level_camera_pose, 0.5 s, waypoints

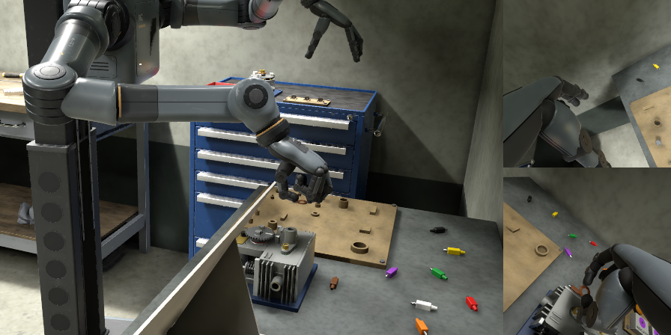R 114 387 952, 1 100 0, 97 -1 -24, 6, tips 17 30 107, 25 59 109, 6 45 64, -13 42 57. L 211 160 1391, 0 100 0, -100 0 9, 96, tips 17 13 122, 29 -106 123, 6 -107 125, -18 -107 121. Base. Camera 522, 1 32 95, 100 -4 0
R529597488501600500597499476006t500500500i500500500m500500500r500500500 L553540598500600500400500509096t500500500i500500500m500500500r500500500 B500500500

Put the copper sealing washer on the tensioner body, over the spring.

R523600476501600500597500475000t501508497i499492496r500499500
